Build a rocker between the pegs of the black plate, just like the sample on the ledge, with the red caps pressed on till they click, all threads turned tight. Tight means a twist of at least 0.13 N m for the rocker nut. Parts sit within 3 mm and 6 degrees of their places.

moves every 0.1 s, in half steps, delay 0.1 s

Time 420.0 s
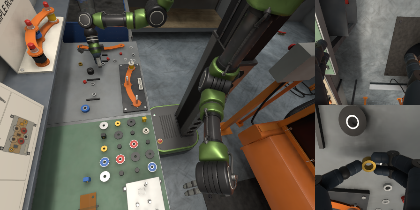C558 R432671417499600500461500592014t500484629i512514631m488516631e513600442 L563655256499600491599502512126t500575645i512426647m488426647e568606342

R606456429
R606458429
R606458429
R606462429
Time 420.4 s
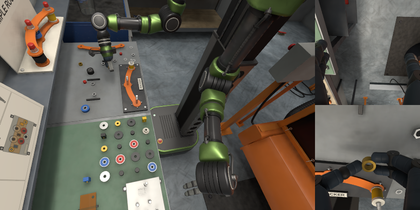C558 R454662403499600500461500592014t500484629i512514631m488516631e531605442 L563655256499600491599502512126t500575645i512426647m488426647e568606342

R604466430
R590482441
R572494454
R543502473
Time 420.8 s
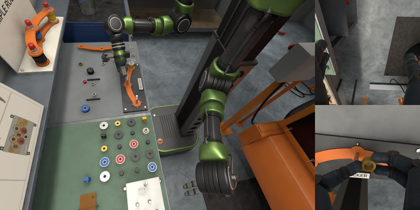C558 R472656390499600500461499592014t500484629i512514631m488516631e543606445 L563655256499600491599502512126t500575645i512426647m488426647e568606342

hold
hold
hold
hold
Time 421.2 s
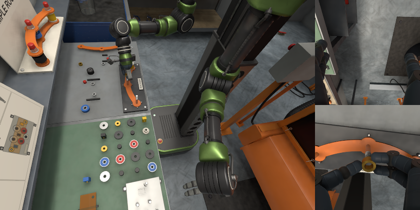C558 R477656386499600500461500592014t500484629i512514631m488516631e545606446 L563655256499600491599502512126t500575645i512426647m488426647e568606341

hold
R502502501504500501500
R502506499508500502500
R502510499
